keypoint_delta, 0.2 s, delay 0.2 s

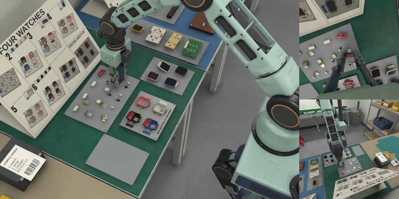R -111 1085 854, 0 100 0, 53 0 85, 31. Base. Camera 1114, 0 82 57, 100 0 0

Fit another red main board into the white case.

R502487499502500504498500496 B500500500
